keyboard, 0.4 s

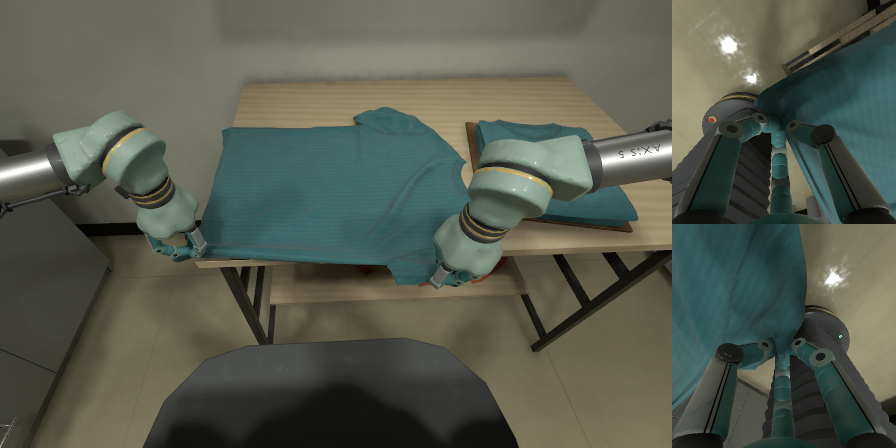R 185 479 280, -4 100 6, 22 7 -97, 2, tips 0 -13 146, 5 2 148, -8 2 148. L -271 495 356, 0 100 7, -5 -7 100, 1, tips 0 3 146, 9 -7 142, -5 -10 146. Base. Head -3 50. Camera 538, 0 77 64, 100 0 0

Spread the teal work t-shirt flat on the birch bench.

R> r30 w22 z45 L> a1 r10 w10 k1 z40
